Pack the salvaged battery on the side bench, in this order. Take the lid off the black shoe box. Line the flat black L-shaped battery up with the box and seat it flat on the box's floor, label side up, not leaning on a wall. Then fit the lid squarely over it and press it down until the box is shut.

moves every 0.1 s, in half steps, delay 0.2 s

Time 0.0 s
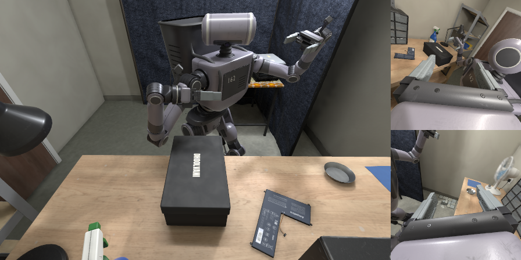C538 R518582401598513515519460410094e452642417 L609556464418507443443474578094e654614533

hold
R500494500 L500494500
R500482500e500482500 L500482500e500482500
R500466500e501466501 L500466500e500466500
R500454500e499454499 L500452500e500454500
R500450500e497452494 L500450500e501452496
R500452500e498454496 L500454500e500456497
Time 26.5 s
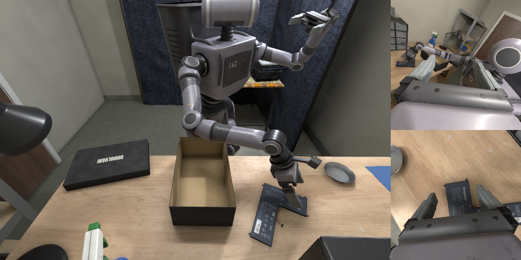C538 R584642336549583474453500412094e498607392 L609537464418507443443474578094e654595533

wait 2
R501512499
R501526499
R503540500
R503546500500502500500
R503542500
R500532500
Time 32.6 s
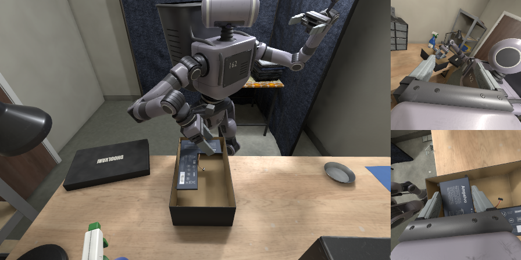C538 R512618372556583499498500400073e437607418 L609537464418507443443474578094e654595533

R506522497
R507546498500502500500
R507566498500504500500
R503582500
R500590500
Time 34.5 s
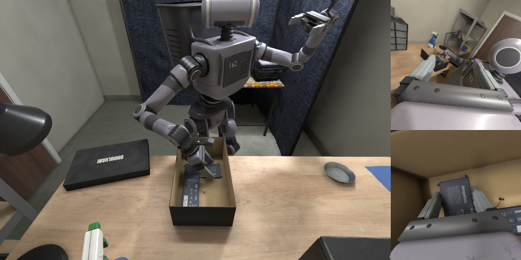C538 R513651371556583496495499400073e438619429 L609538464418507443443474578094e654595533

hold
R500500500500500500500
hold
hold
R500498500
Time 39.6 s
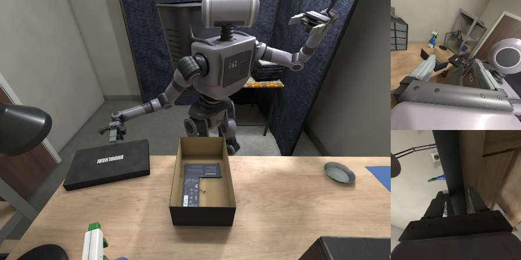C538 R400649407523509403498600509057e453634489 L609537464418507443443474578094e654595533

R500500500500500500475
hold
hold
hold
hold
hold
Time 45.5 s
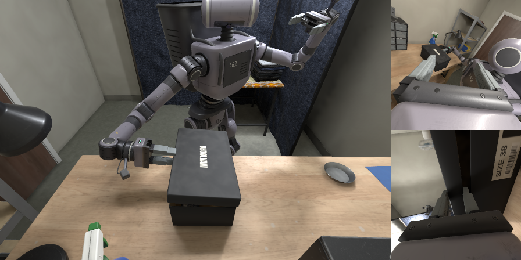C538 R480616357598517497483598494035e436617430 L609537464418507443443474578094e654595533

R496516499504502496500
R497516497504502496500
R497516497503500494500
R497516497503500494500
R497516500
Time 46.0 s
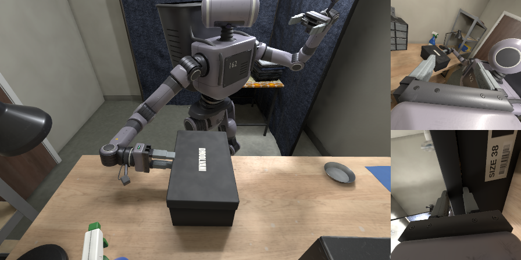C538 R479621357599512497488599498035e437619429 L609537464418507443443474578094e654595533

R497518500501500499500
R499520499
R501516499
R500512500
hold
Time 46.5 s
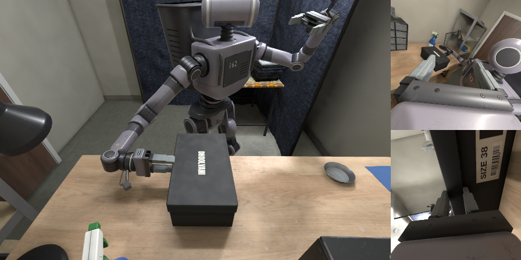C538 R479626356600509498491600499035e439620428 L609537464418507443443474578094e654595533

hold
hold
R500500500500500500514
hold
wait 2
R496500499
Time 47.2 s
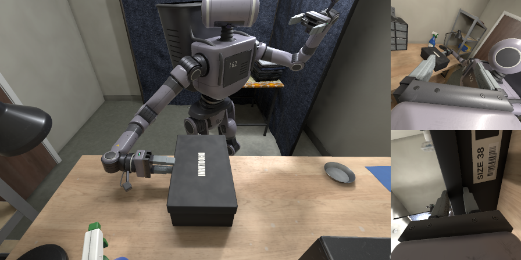C538 R479627356600509498491600499043e439620428 L609537464418507443443474578094e654595533

R487498499
R483484501502504504460
R483464501506512514460e480492522
R494446500510520525460
R514436502512526535460
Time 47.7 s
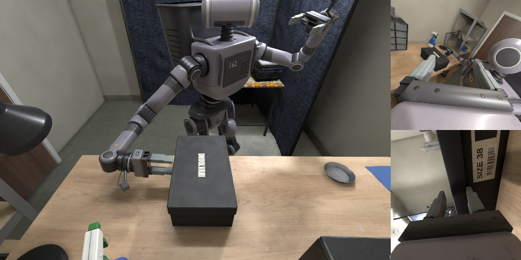C538 R477625356599510497490599500049e438619429 L609538464418507443443474578094e654595533

R543444504513530539489
R572468501512528540500
R592492497510526539500
R597510494509524538500
R586526494506520535500
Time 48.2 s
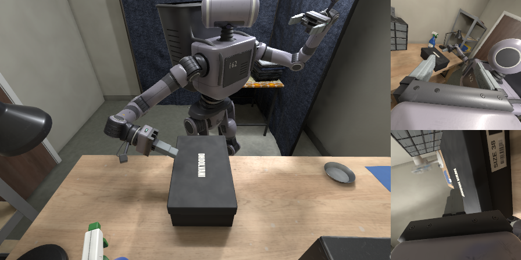C538 R485612357588542477461590516000e429612437 L609537464418507443443474578094e654595532

R559542497504514528500
R533546500502508518500
R511540499502504507500
R501534501
R497530500
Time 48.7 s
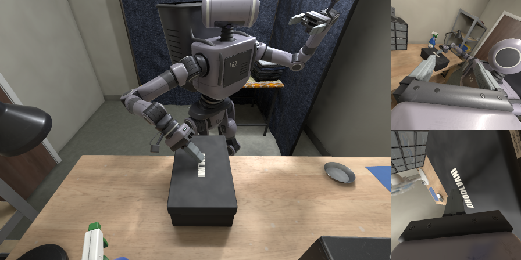C538 R504620355568566467440575529000e427602431 L609538464418507443443474578094e654595533

R499534501
R497542500
R497546500
R497546500
R497546500
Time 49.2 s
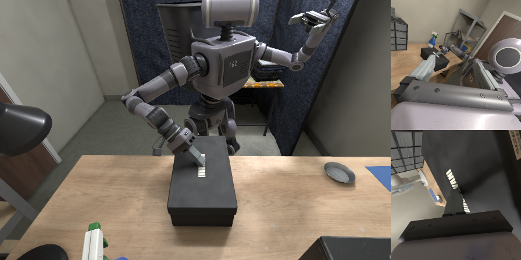C538 R504623355568564465442577527000e427603433 L609537465418507443443475578094e654595533

R497546500509500508500
hold
hold
R497532500
R497514500
R494488503
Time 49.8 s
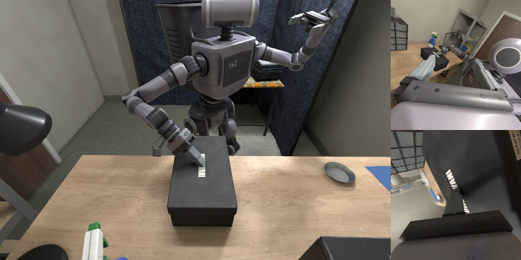C538 R504624355569563465443577527000e427604433 L609537465418507443443475578094e654595533

R489462506
R478436510
R465428517501500501540
R452436524500500500540
R443446527500500500540e493502523
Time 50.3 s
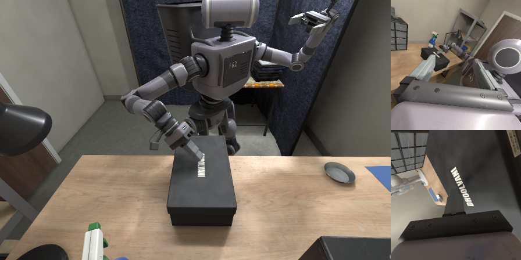C538 R502618356567567467440575530000e427603432 L609537464418507443443474578094e654595532

R438452530500500500540
R438458530500500500540
R447468525500500500540
R464478516501498501520
R482488508
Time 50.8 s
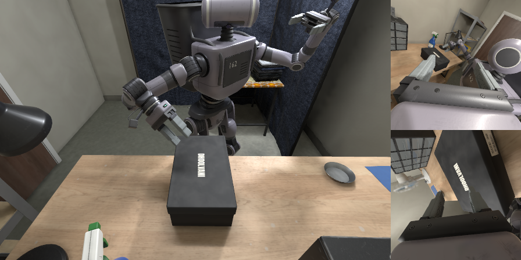C538 R486601364567567467440575530074e425604438 L609537464418507443443474578094e654595533

R494496503500500500500
hold
hold
hold
hold
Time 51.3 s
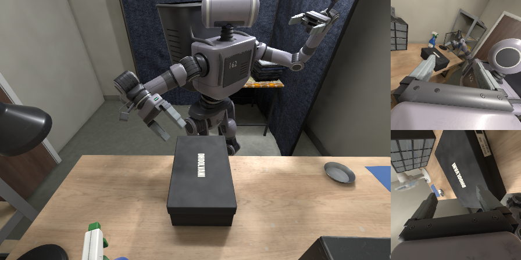C538 R481598367567567467440574530094e425605439 L609537464418507443443474578094e654595533

hold
hold
hold
hold
hold
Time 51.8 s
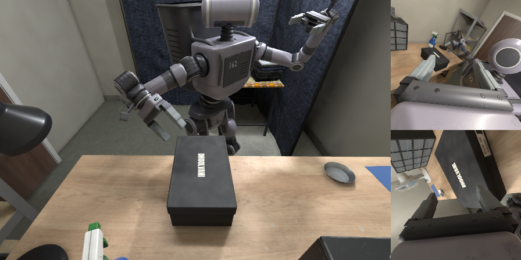C538 R481598367567567467440574530094e425605439 L609537464418507443443474578094e654595533

hold
hold
hold
hold
hold
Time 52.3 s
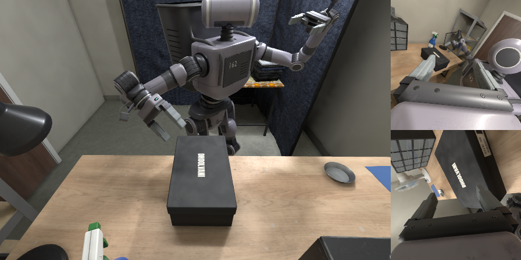C538 R481598367567567467440574530094e425605439 L609537464418507443443474578094e654595533

done
